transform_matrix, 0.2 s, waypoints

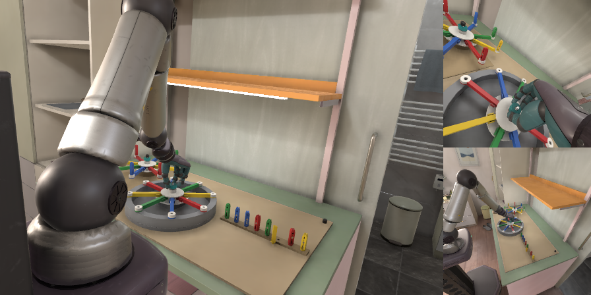R 552 221 96, 7 6 -100, 100 -4 6, 15, tips 21 31 123, 23 62 125, 0 58 123, -10 43 56, -22 42 51. Base. Camera -179 -339 483, 86 45 -26, 48 -87 8
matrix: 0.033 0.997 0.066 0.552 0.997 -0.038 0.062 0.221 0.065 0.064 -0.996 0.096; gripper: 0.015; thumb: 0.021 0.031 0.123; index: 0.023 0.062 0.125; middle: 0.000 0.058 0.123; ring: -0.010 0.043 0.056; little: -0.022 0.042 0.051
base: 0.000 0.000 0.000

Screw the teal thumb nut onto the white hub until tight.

matrix: 0.530 0.846 0.057 0.551 0.845 -0.533 0.051 0.221 0.074 0.021 -0.997 0.096; gripper: 0.000; thumb: 0.018 0.063 0.109; index: 0.020 0.045 0.118; middle: 0.005 0.041 0.113; ring: -0.010 0.043 0.055; little: -0.021 0.041 0.052
